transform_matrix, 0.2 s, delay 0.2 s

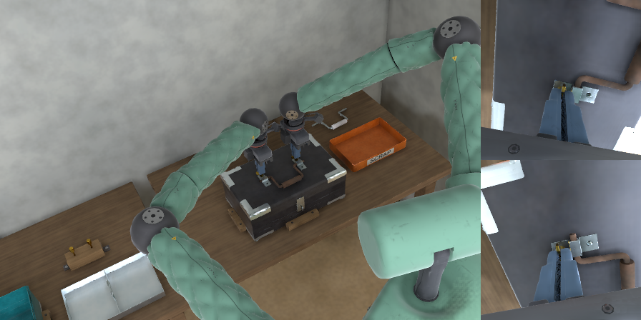R 769 -346 175, 0 0 -100, -97 22 0, 3. L 801 -215 175, 0 0 -100, -97 23 0, 3. Base. Camera -159 486 1413, 59 -39 -70, -64 -76 -12
right matrix: -0.225 -0.974 0.004 0.769 -0.974 0.225 -0.002 -0.346 0.001 -0.005 -1.000 0.175; gripper: 0.003
left matrix: -0.229 -0.973 -0.004 0.801 -0.973 0.229 -0.003 -0.215 0.004 0.003 -1.000 0.175; gripper: 0.003
base: 0.000 0.000 0.000

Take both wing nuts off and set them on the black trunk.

right matrix: -0.225 -0.974 0.004 0.770 -0.974 0.225 -0.001 -0.347 0.000 -0.004 -1.000 0.178; gripper: 0.000
left matrix: -0.229 -0.973 -0.002 0.801 -0.973 0.229 -0.002 -0.215 0.002 0.002 -1.000 0.179; gripper: 0.000
